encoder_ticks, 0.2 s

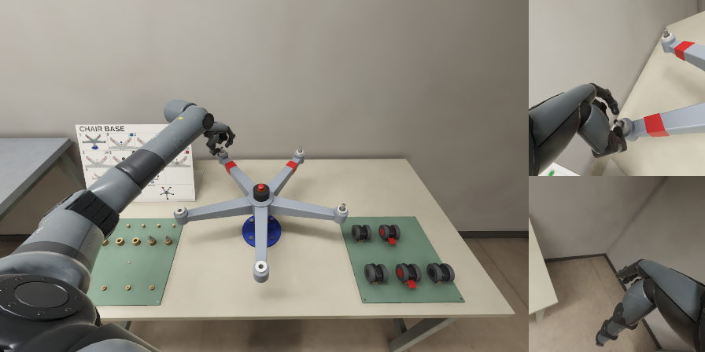R joints -2 69 22 108 50 -87 40, 498 -578 371, 0 -1 -100, 82 -57 0, 96, tips 17 -13 122, 29 106 123, 6 107 125, -18 107 121. L joints 32 52 -17 75 59 -58 -3, 694 434 213, 6 -1 -100, -98 18 -6, 11, tips 17 -27 108, 26 -65 109, 6 -44 74, -13 -40 66. Torso joints 682. Base. Head 23 43. Camera 127 32 716, 67 28 -68, 39 -92 0
2026,2838,2299,3275,2612,1062,2497,96,17,-13,122,29,106,123,6,107,125,-18,107,121,2414,2645,1855,2903,2714,1391,2010,11,17,-27,108,26,-65,109,6,-44,74,-13,-40,66,682,0,0,2048,2309,2537

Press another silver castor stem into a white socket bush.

2025,2837,2300,3275,2612,1062,2497,96,17,-13,122,29,106,124,6,107,125,-18,107,121,2418,2650,1858,2910,2716,1381,2014,11,18,-27,108,26,-65,109,6,-44,74,-13,-40,67,682,0,0,2048,2309,2537
